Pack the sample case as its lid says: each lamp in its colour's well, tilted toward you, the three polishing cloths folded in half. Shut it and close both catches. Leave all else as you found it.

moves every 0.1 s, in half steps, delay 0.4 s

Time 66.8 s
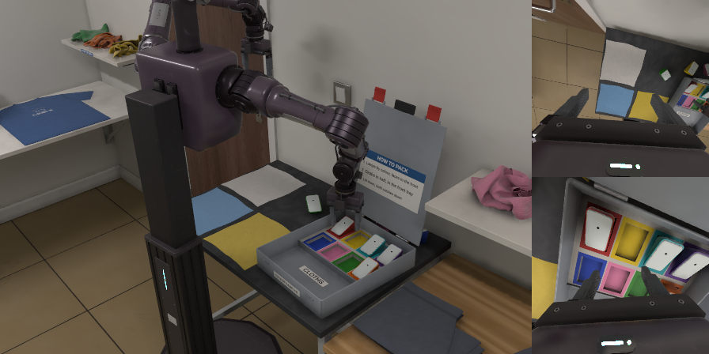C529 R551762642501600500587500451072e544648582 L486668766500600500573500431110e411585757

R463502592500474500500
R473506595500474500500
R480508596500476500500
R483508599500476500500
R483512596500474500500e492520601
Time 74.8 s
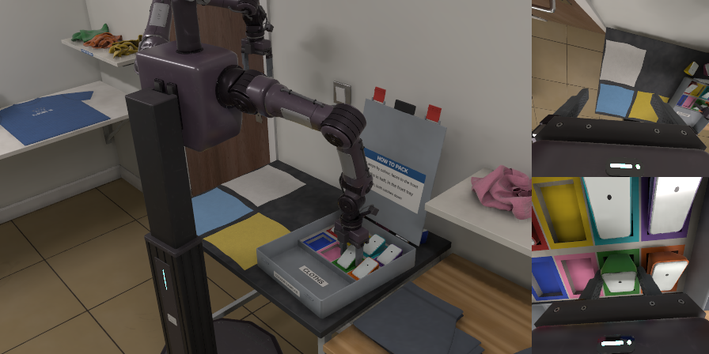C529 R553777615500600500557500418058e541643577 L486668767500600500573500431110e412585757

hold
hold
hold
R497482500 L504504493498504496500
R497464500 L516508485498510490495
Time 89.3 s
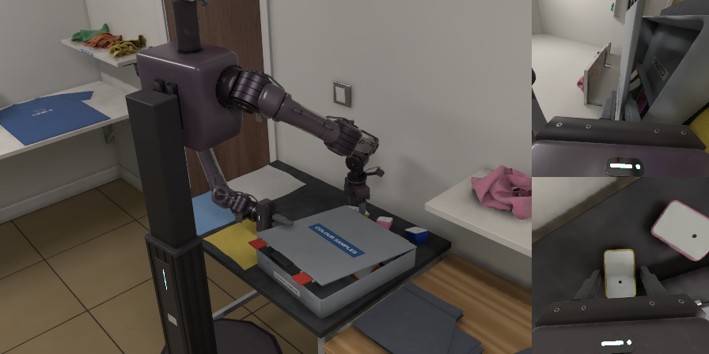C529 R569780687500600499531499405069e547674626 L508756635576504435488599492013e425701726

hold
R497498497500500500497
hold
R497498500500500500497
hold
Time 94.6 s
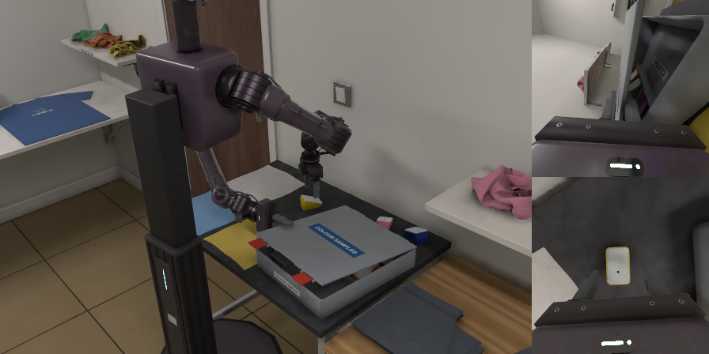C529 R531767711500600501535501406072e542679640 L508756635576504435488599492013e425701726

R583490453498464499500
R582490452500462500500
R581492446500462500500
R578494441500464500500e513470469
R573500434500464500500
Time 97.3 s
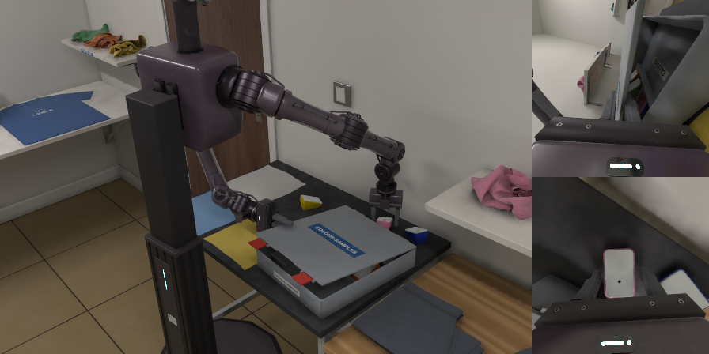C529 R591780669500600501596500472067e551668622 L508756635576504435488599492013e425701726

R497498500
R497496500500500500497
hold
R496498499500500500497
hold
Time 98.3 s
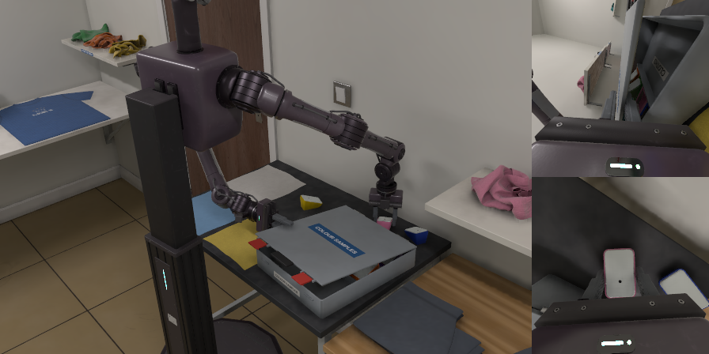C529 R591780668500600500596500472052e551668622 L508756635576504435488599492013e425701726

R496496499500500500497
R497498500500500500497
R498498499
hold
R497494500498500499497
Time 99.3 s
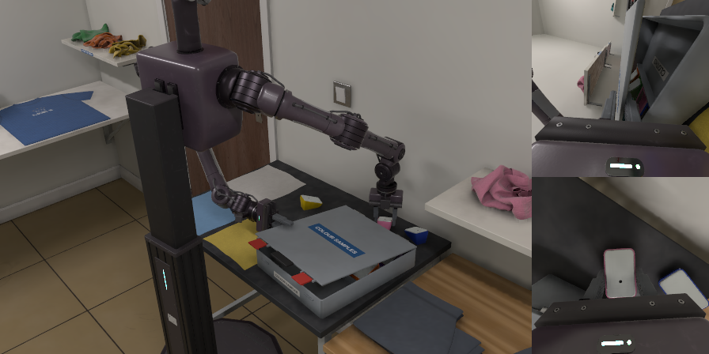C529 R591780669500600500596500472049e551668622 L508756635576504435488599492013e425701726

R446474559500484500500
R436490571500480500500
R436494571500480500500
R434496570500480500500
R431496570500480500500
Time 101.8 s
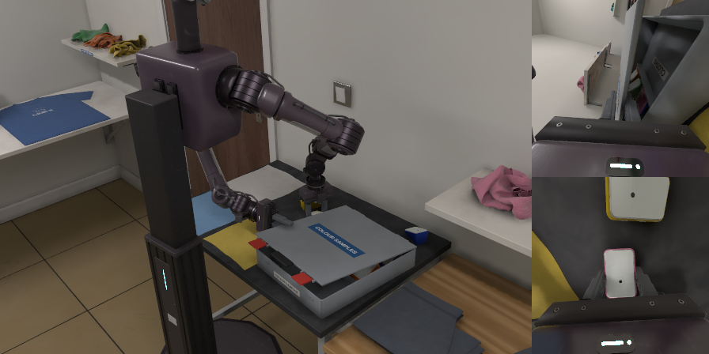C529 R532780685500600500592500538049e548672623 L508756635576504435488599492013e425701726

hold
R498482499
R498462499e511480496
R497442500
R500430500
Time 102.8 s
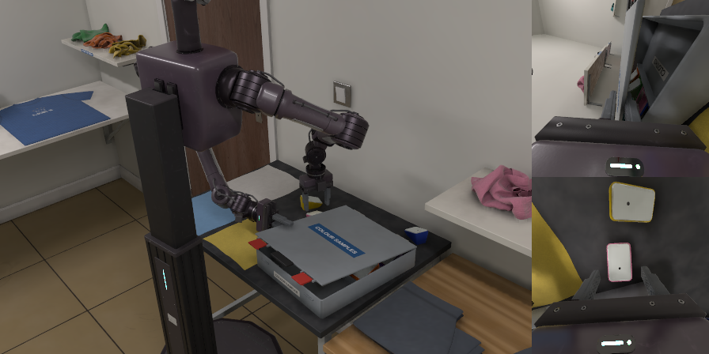C529 R533767685500600500592500538072e551667620 L508756635576504435488599492013e425701726

R594492486500502500500
R594492483
R591492478
R585498466e504484495
R582504452501502498500
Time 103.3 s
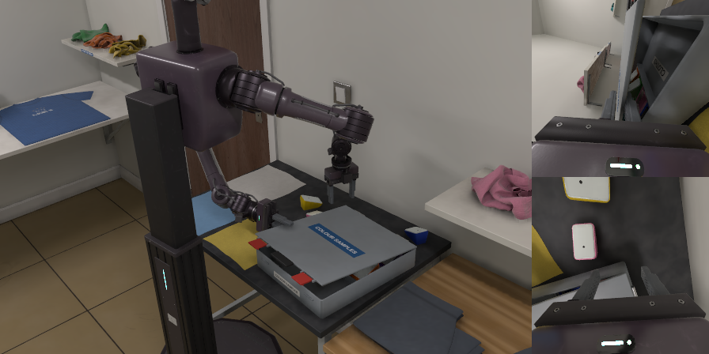C529 R557760681500600500593500537072e553660614 L508756635576504435488599492013e425701726

R578506446
R575508444498502499500
R577508445498502499500
R576508446
R577508445501502498500
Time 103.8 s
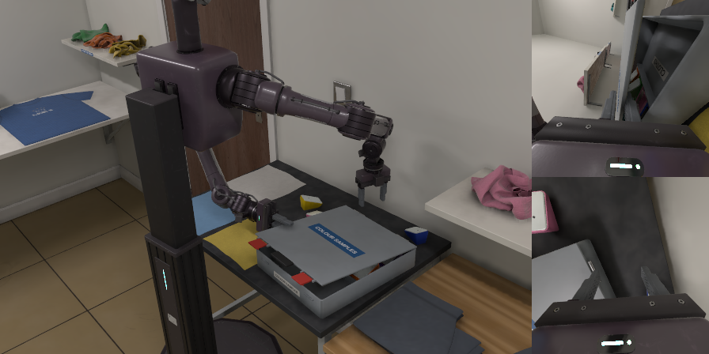C529 R580760673499600501593500536072e554656612 L508756635576504435488599492013e425701726

R574510445
R562520453
R548534463498502499500e496528581
R528546477e486542599
R512552492e467556602
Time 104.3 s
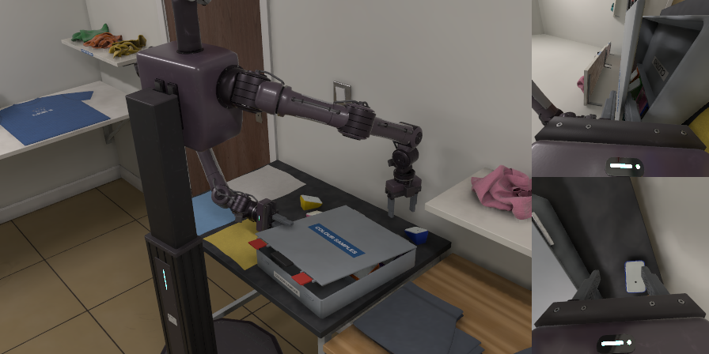C529 R604764656500600501594500534072e554656614 L508756635576504435488599492013e425701726

R500548497e460560579 Le496502499
R499532502
R493518499
R491506498
hold
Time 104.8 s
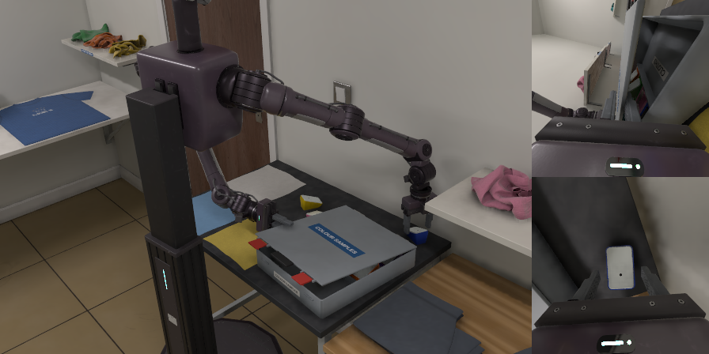C529 R614776649499600500594501534072e551666634 L508756635576504435488599492013e425701726

R494498498500500500497
hold
hold
R493494499
hold
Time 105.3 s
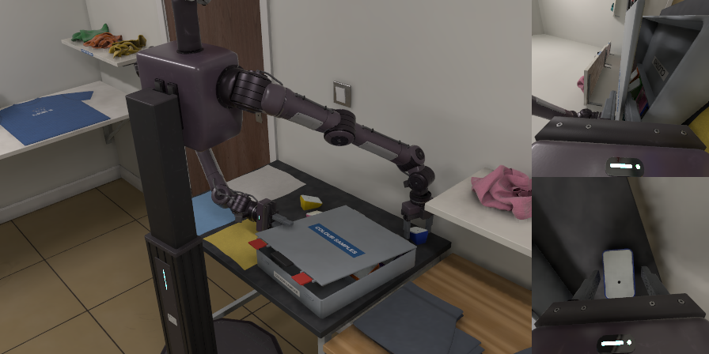C529 R615780649500600500594500533072e546672640 L508756635576504435488599492013e424701726

R494494498500500500497
hold
R493494499501500498497
hold
R493496499500500500497
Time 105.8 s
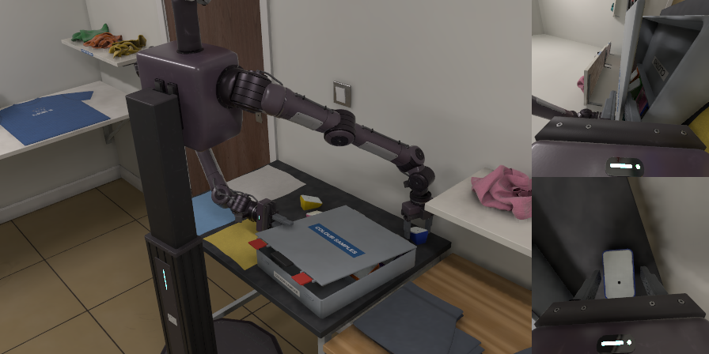C529 R615781650500600500594500533069e546672640 L508756635576504435488599492013e424701726

hold
R493496499498500499497
hold
R494494500500500500497
hold
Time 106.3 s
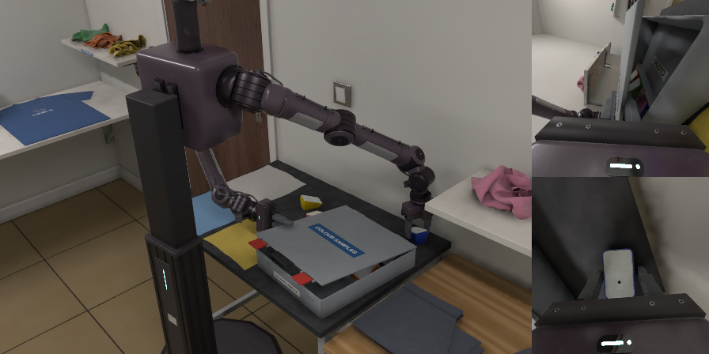C529 R614781649500600501594500534060e546672640 L508756635576504435488599492013e424701726

R493494499500500500497
hold
R494496498501500498497
hold
R493496499500500500497
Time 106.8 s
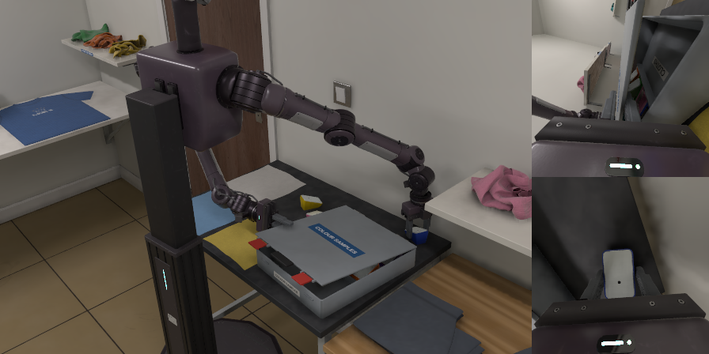C529 R615780649500600500594500533051e546672640 L508756635576504435488599492013e424701726

hold
R493496499500500500497
R493496499500500500497
hold
R493496499500500500497
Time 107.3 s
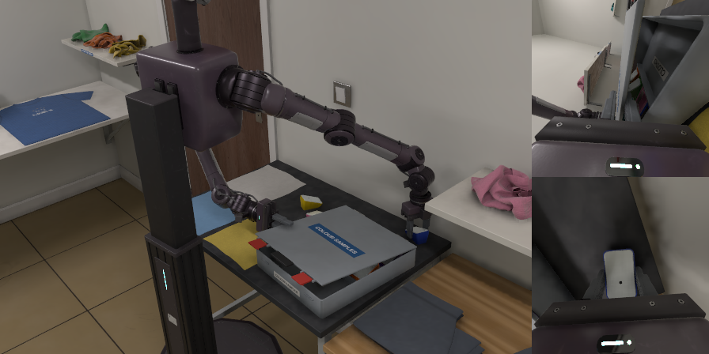C529 R615780649500600500594500534049e546672640 L508756635576504435488599492013e424701726

hold
hold
R491480495e519474482
R488462495e535448454
R489438498
R486420498
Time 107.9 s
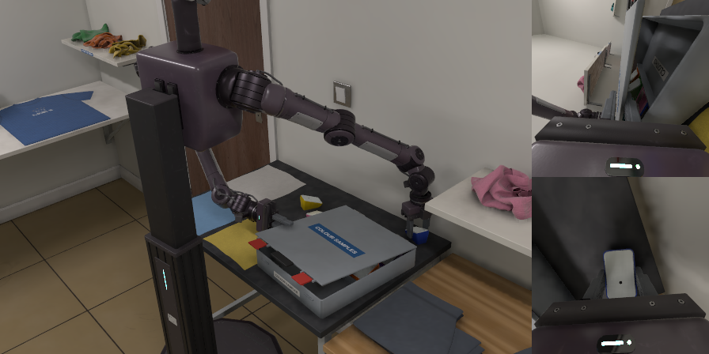C529 R615780649500600500594500534049e546672640 L508756635576504435488599492013e424701726

R483406498
R476406495
R459424477502496501500
R440448459502492501500
R429470444500488500500
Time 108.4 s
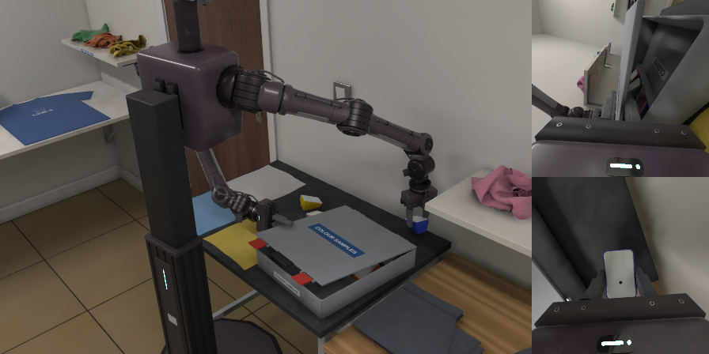C529 R613769649500600500594500533049e555658623 L508756635576504435488599492013e424701726

R425482440500486500500
R425488437500488503500
R425488437500488503500
R423488436500486500500
R423488436500486500500
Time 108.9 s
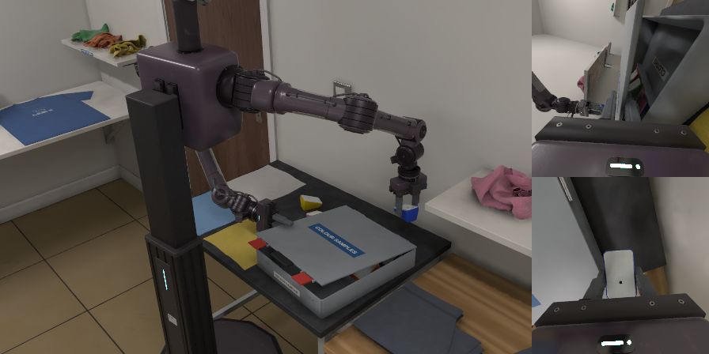C529 R602751640501600500592499539049e553644597 L508756635576504435488599492013e424701726

R425488437500488500500
R425488437500488500500
R425488437499488502500e444476446
R429488436499488502500e438476452
R434490432502486501500
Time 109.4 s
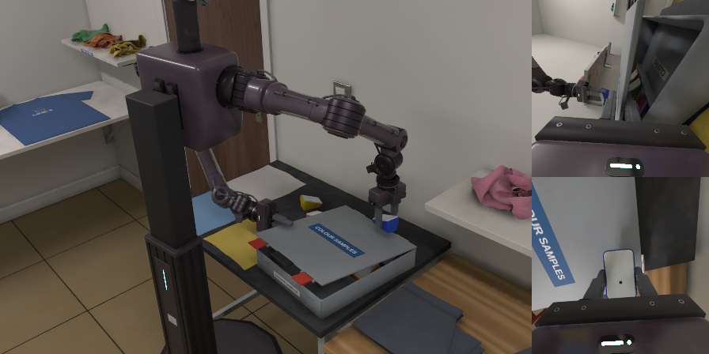C529 R581748622500600500587499550049e541637575 L508756635576504435488599492013e424701726

R445490423500486500500
R476494415500486500500
R506502410500486500500
R522504408500484500500e482492493
R525504408500484500500
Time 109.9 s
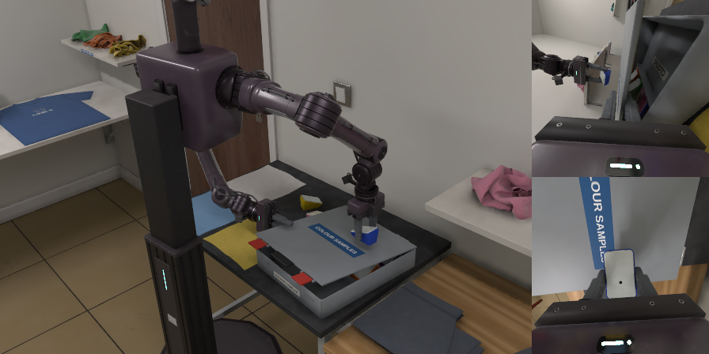C529 R561745602500600500579500561049e524628561 L508756635576504435488599492013e424702726

R525504408500486500500
R523502406499486502500
R525502408500484500500
R525502410498484499500
R520502422498486499500
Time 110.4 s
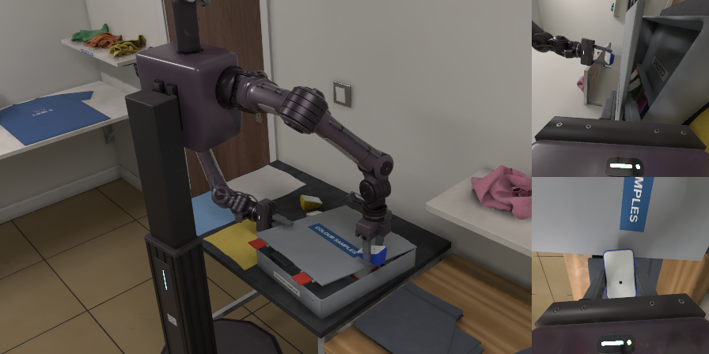C529 R564746576500600501569500572049e515623557 L508756635576504435488599492013e424702727

R515502437500490500500
R512500452500492500500e515516505
R508500467498494499500
R502498483
hold
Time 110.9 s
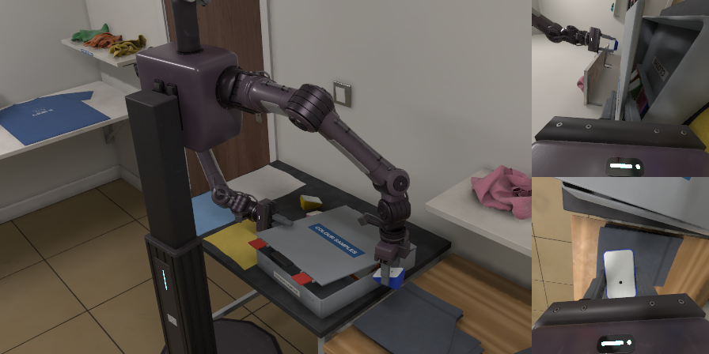C529 R571748552499600500558500581049e519622559 L508756635576504435488599492013e424702727

R497496500
hold
hold
L500492503499500502500
L502484507495500506500
L503472508494500510500
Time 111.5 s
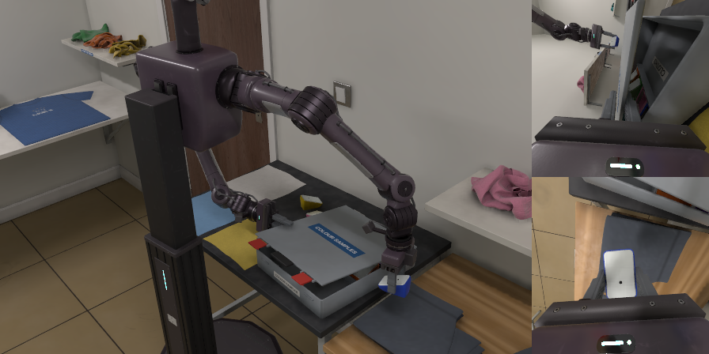C529 R573748546500600500556500583049e520624559 L508756635576504435488599492013e424701726

L505460507491500513500
L511448509487500518500
L512442510484500521500
L515440513486500522500
L517442514486500522500
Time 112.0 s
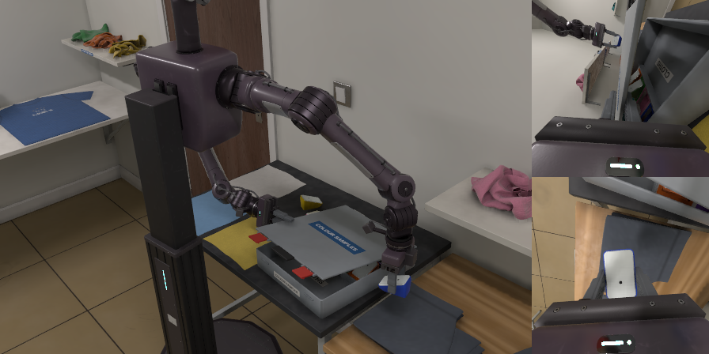C529 R573748546500600500556500583049e520624559 L509752636576506435482598488013e424700730

L521442516484500521500
L524444518484500521500e516472533
L525444519483500522500
L528446522483500522500
L531448522484500521500
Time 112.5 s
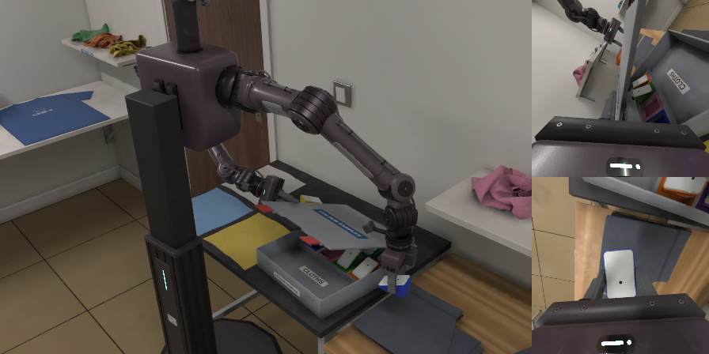C529 R573748546500600500556500583049e520624560 L513738639574511434465591476013e425694741

L533452523486500522500
L534454525486500522500
L536456526484500521500
L539458528483500522500
R497498500 L540462530485500524500e525470511
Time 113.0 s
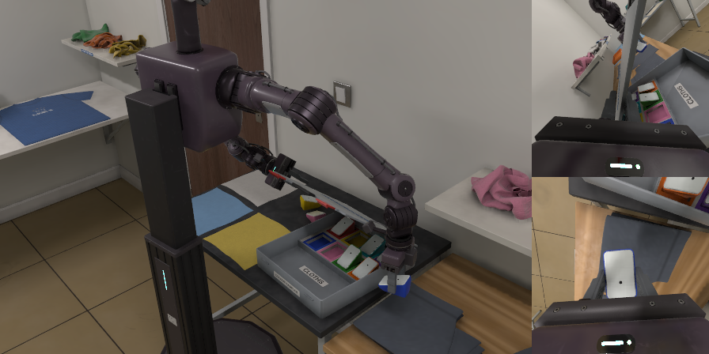C529 R573748546500600500556500583049e520624559 L522722645571517432446575462013e428686749

L540464530486500522500e527470508
L542468531484500521500e526476504
L543470532484500521500
L543472532486500522500
L543476532486500522500
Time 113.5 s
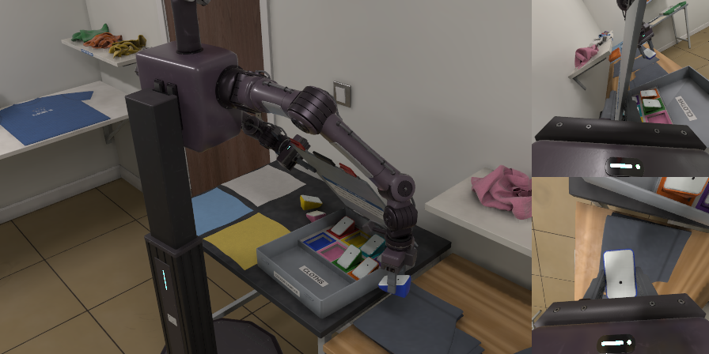C529 R573748546500600500556500583049e520624559 L531712652567521429432557453013e432679754

L545478534484500521500
L546482535484500521500
L548484534486500522500
L548488534486500522500
L548490536484500521500
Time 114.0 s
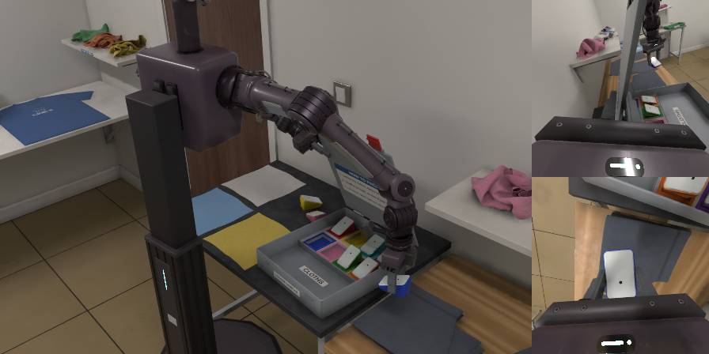C529 R573748546500600500556500583049e520624559 L545703661562525425422532446013e438673755

L546494535484500521500
L548496534486500522500
L543500532487500521500
L540502530487500518500
L533504526488500516500
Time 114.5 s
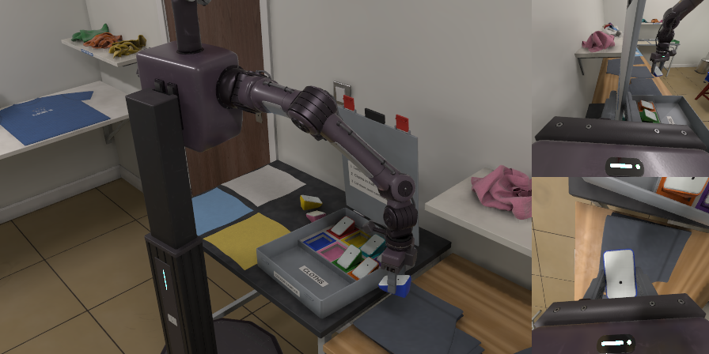C529 R573748546500600500556500583049e520624559 L560700671556526421418506443013e447669751

L527504521491500513500
L518502516494498510500
L511500509496498507527
L502500504
hold
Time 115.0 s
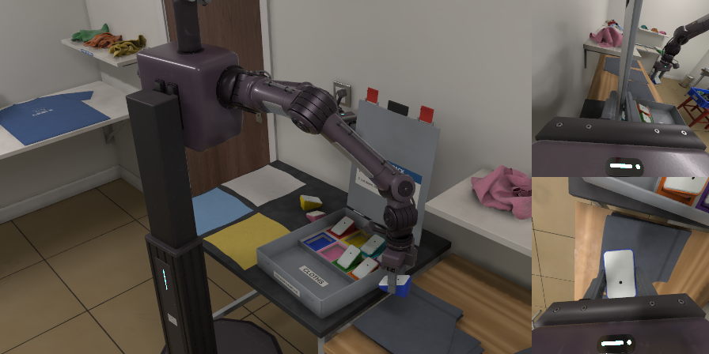C529 R573748546500600500556500583049e520624559 L572701680551525418418484444013e458663742

L496498502
hold
hold
hold
hold
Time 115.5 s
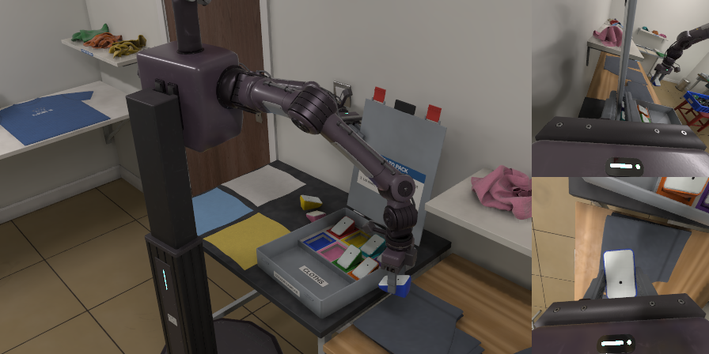C529 R573748546500600500556500583049e520624559 L575702681550526418420479444016e462661737

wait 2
R491500516501494498500 L485492514
R485502535501488498500 L475488529
R477502557500480500500 L463484545
R471504573500474500500 L453482557
R469506584500470500500 L444496565506502502500e458488554
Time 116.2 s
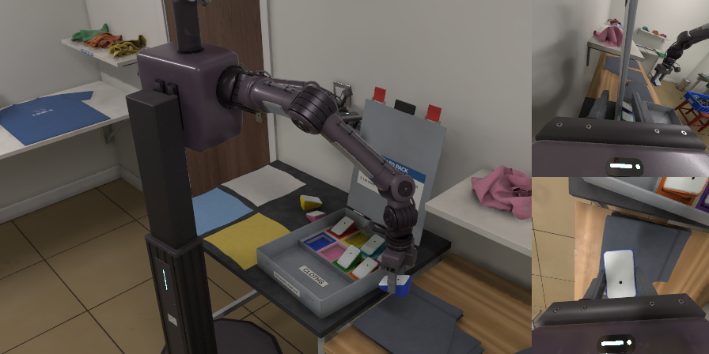C529 R573748546500600500556500583049e520624559 L575702682551526418420479444040e462661737

R468508592500468500500 L435516566512502508500e456482554
R467510593500468500500 L432534560518502510500
R466510595500466500500 L430546556522502511503
R466508595502466501500 L430548556524502513500
R466508595502466501500e519518509 L429550557524502513500
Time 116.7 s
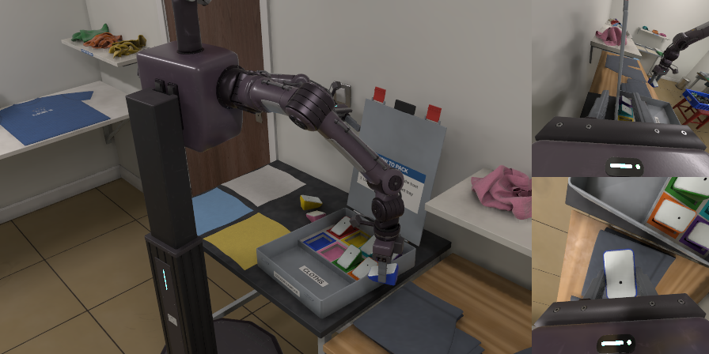C529 R567750563500600500537500593049e519621559 L565699695550528418420479444040e452661750

R464508593500468500500 L429550557524502513500
R464508593500468500500 L427550556522502514500
R460508592500468500500 L429548557522502514500e473472522
R458508591501470498500 L430548559525502514500
R455510588501470498500 L429548557525502514500
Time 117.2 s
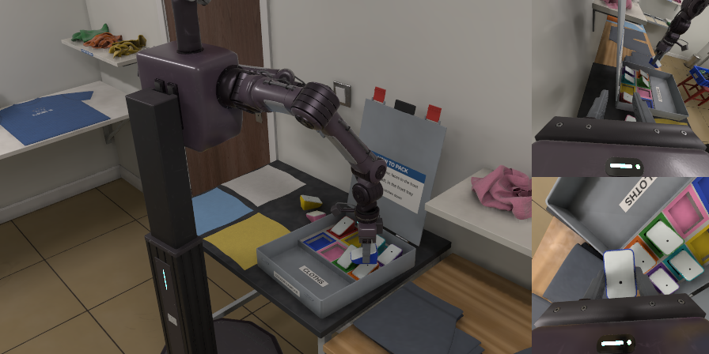C529 R558753589499600500506500600049e522623561 L546712712545549425421482441043e439657763

R451510587500470500500 L428550559524502513503
R451508590500470500500 L429548560524502513500
R452508588500470500500 L429548560524502513504
R452508588500472500500 L428548559524502513500
R455512585502472501500 L428548559524502513500
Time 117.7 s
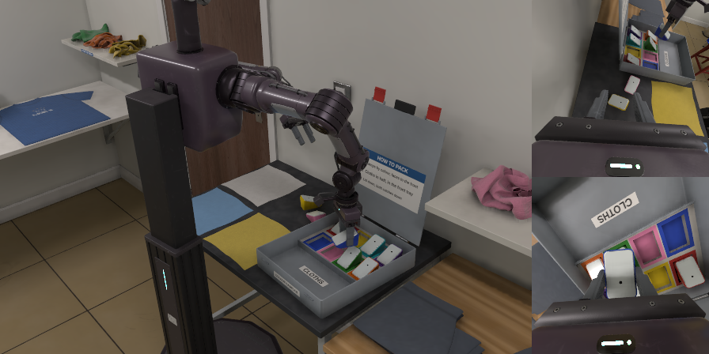C529 R549755612500600500479500598049e532630567 L529724726537568437423485438043e429651770

R464532566500478500500e542548568 L429546560524502513500e488486508
R475552544500486500500 L429546557522502514500
R487558521500492500500 L429546557524502515500
R493556502 L429546560525502514503
R497544497 L429544560525502511500
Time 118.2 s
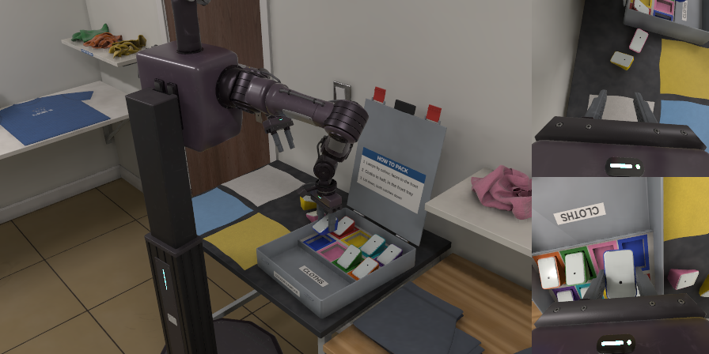C529 R535759639499600500449500586049e544643580 L508740745526586456423491437047e420648773

R497532497 L428546559524500513504
R498520499 L428546559524500513500e496500502
R500512500501500498509 L430544559524502513500
R499506502 L440538554519502511500
L450532542516500509500
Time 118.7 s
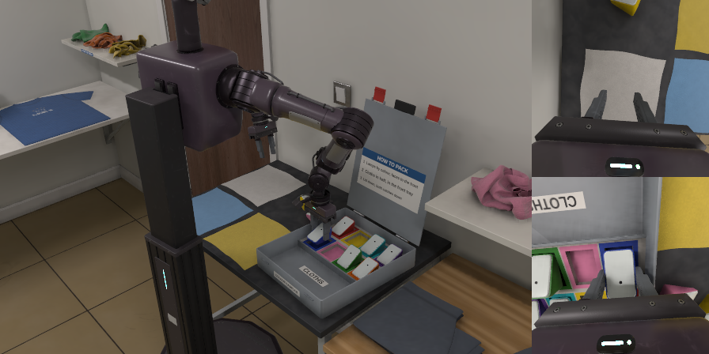C529 R532774645499600499443500582049e549653592 L488753762514596476423495437050e415646774

L462522531513500506500
L472514520509500505500
L484508510506500502500
L493502502
hold
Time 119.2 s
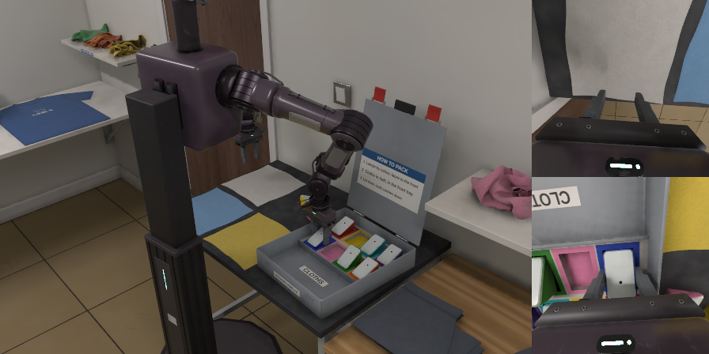C529 R532777646500600500443500582050e549655593 L471765777503600495423499437051e412647775

hold
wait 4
L501498498
hold
hold
hold
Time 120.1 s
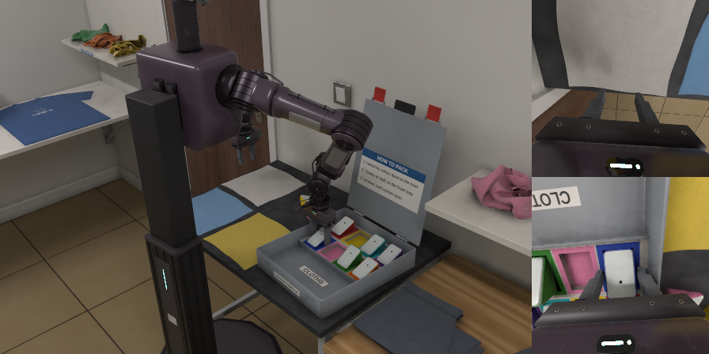C529 R532777646500600500443500582058e549654593 L468767780500600500423500437051e411648775

R498482499
R498460499
R497440500
R496432502500504500500
R498448511500516500500
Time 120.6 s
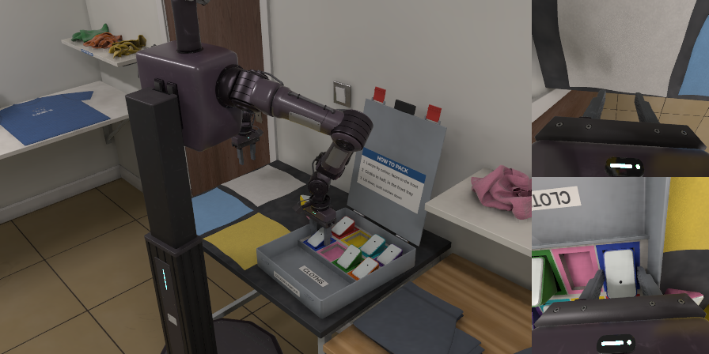C529 R532777645500600500443500582058e549654593 L468767780500600500423500437051e411648775

R500470521499530502503
R499488528499536502500
R498498530500536500500
R498500527500536500500
R497498524500536500500
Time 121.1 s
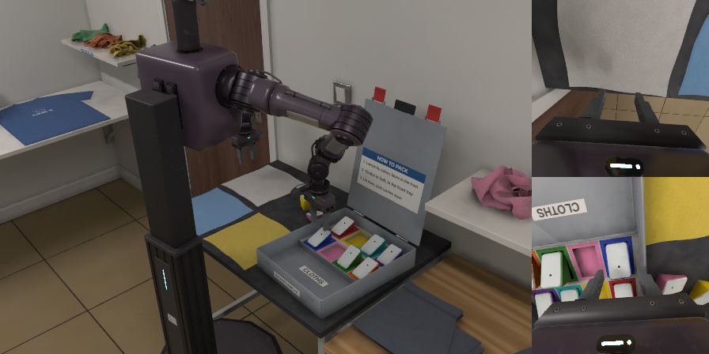C529 R532763647500600500451500587058e548648588 L468767780500600500423500437051e411648775

R498498527500536500500
R498500527500536500500
R498500527500536500500e511510530
R499500526500536500504
R498498527500536500500
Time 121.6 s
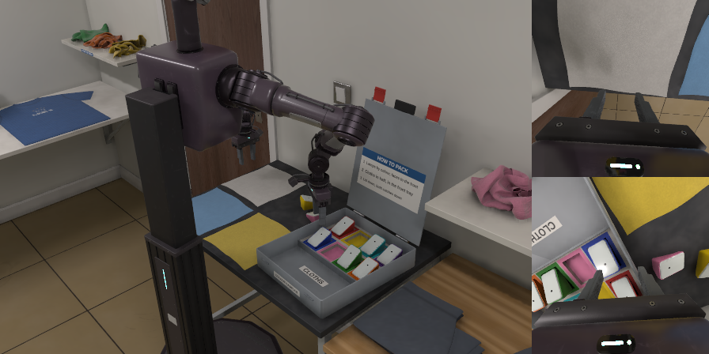C529 R532762655499600500484500599061e550651593 L468767780500600500423500437051e411648775

R498498527500538500505
R499498526500538497500
R498500527498536499506
R498500527500536500500
R499498526500536500500
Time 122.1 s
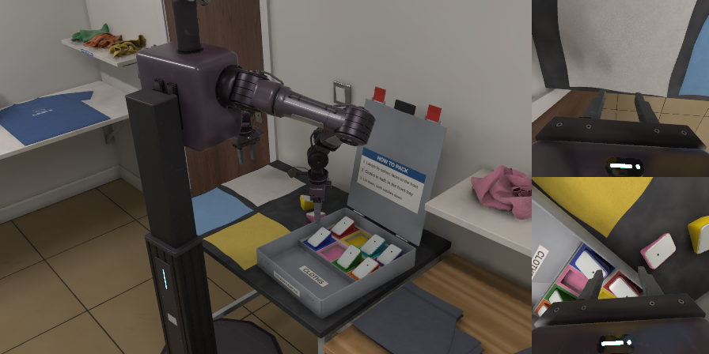C529 R532762663499600500519500598061e552654600 L468767780500600500423500437051e411648775

R498498527500536500500
R498500527500536500500
R498500527500536500503
R499498526501536498500
R499498526501536498500
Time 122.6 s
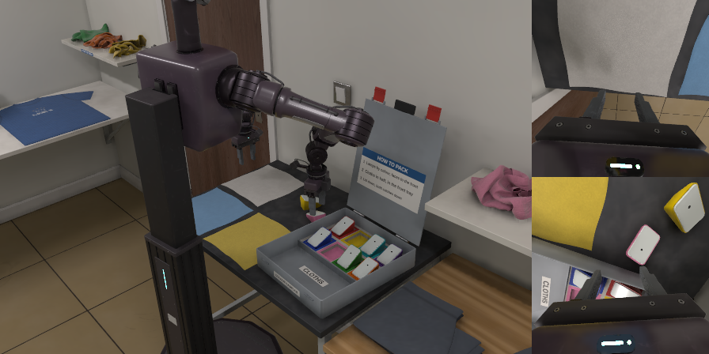C529 R532762671500600500552500585067e552658607 L468767780500600500423500437051e411648775

R498500527500536500500
R500500527500536500500
R499504526500536500500e499508528
R497524521500530500503
R498548514500522500500
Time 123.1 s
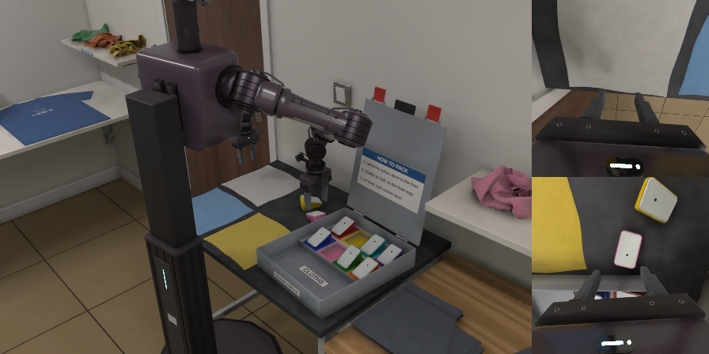C529 R532762679500600500579500562070e552662613 L468767780500600500423500437051e411648775

R499562507
R499562502501502498500
R500550497
R500534497
R498516499
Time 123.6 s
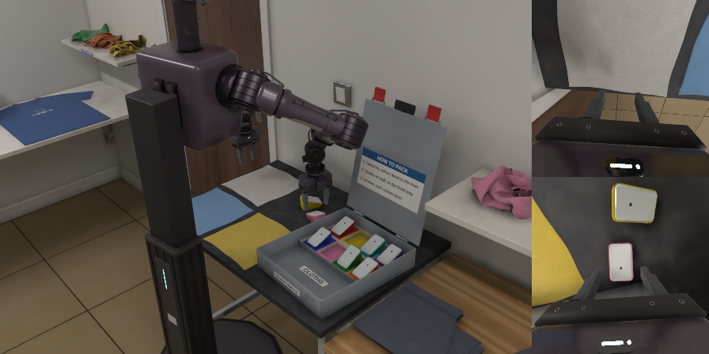C529 R532770685500600500592500538070e551667620 L468767780500600500423500437051e411648775

R498504499
hold
R498498499500500500497
hold
hold
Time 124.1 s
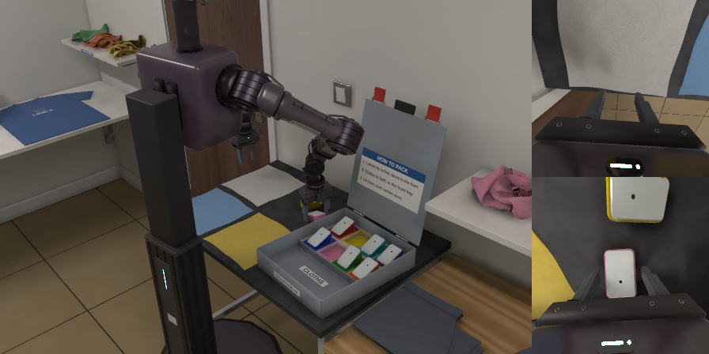C529 R532780685500600500592500538073e548672622 L468767780500600500423500437051e411648775

hold
R498500499500500500497
hold
R498498499500500500497
hold
R500498497500500500497
hold
